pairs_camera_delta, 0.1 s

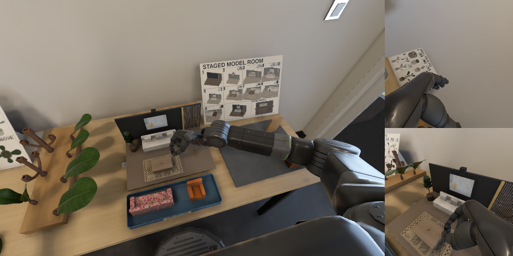R -74 95 682, -49 75 44, -51 -66 55, 3, tips 16 37 124, 15 66 125, 7 44 67, -10 41 60, -21 41 54. L -533 140 255, 35 -80 49, 94 29 -19, 96, tips 15 12 123, 21 -106 124, 4 -106 125, -13 -107 122, -28 -104 102. Base. Head -14 50. Camera 664, 0 -64 -77

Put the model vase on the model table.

R: position x=-40 y=+17 z=-8 rotation rx=+0.1 ry=-3.3 rz=-4.1 grip=-3 thumb thumb_x=+0 thumb_y=+3 thumb_z=-1 index index_x=+0 index_y=-4 index_z=-1 middle middle_x=+0 middle_y=+0 middle_z=+0 ring ring_x=+0 ring_y=+0 ring_z=+0 little little_x=+0 little_y=+0 little_z=-1 | L: position x=+0 y=+0 z=+0 | base forward=+0 left=+0 turn_left=+0.0
